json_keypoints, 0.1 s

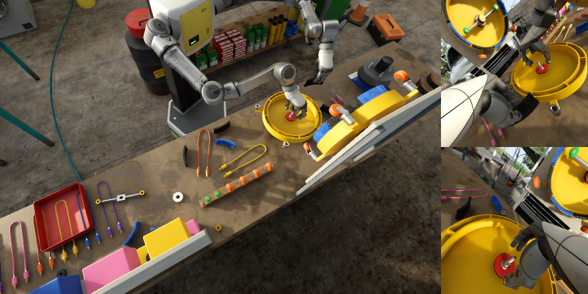R 777 34 105, 3 0 -100, 100 -6 3, 59, tips 12 11 134, 26 87 136, 7 87 135, -11 47 61. L 750 248 157, 2 -1 -100, -75 66 -2, 5, tips 17 -41 134, 26 -63 135, 7 -61 136, -11 -47 60. Base. Camera 949 -706 1024, -30 32 -90, 73 68 0
{"right": {"points": [774.3, 33.9, 224.5, 737.8, 36.7, 103.6, 816.9, 31.7, 105.6], "thumb": [12.1, 11.2, 134.1], "index": [26.0, 86.8, 135.9], "middle": [6.8, 86.8, 135.3], "ring": [-11.1, 46.5, 61.1]}, "left": {"points": [748.0, 248.7, 277.1, 741.1, 256.2, 156.9, 759.6, 239.9, 157.3], "thumb": [17.0, -41.3, 134.2], "index": [25.9, -62.9, 135.2], "middle": [6.8, -61.5, 135.5], "ring": [-10.7, -47.1, 60.1]}, "base": [0.0, 0.0, 0.000]}

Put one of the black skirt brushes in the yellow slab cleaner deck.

{"right": {"points": [774.5, 33.0, 260.4, 738.1, 35.7, 139.5, 817.1, 30.7, 141.5], "thumb": [12.3, 13.4, 134.1], "index": [26.0, 88.7, 135.9], "middle": [6.7, 87.4, 135.3], "ring": [-11.1, 45.5, 67.1]}, "left": {"points": [730.7, 203.0, 291.9, 726.6, 208.4, 171.7, 738.1, 192.1, 172.2], "thumb": [19.1, -60.8, 126.4], "index": [24.3, -54.3, 132.2], "middle": [6.0, -50.0, 129.9], "ring": [-10.7, -47.2, 60.1]}}
